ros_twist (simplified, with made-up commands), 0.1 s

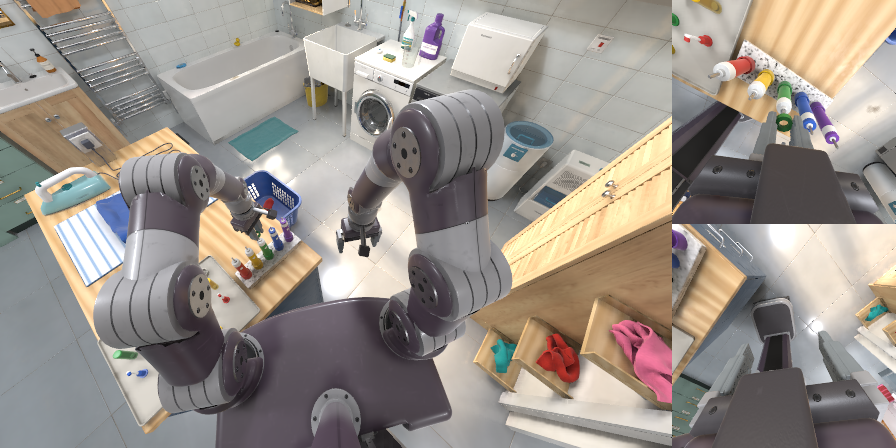R 318 -145 271, 0 0 -100, 0 -100 0, 94. L 462 170 209, -1 0 -100, 85 -53 -1, 22. Base. Camera 10 -14 894, 53 -11 -84, -21 -98 0

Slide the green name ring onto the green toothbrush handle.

right_twist: {linear: {x: 0.000, y: 0.000, z: 0.000}, angular: {x: 0.00, y: 0.00, z: 0.00}}
right_gripper: {position: 0.094}
left_twist: {linear: {x: -0.004, y: -0.009, z: -0.069}, angular: {x: 0.00, y: 0.00, z: 0.00}}
left_gripper: {position: 0.019}
cmd_vel: {linear: {x: 0.000, y: 0.000}, angular: {z: 0.00}}
